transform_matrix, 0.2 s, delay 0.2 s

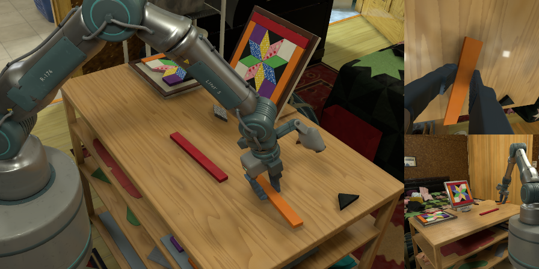R 462 -479 49, 28 -11 -96, 89 -36 30, 28. Base. Camera -279 -869 840, 60 52 -61, 66 -75 2
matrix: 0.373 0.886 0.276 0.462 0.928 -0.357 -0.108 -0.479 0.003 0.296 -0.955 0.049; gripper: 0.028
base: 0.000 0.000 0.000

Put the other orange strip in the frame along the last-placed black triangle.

matrix: -0.004 0.953 0.303 0.493 1.000 0.002 0.008 -0.390 0.007 0.303 -0.953 0.103; gripper: 0.024
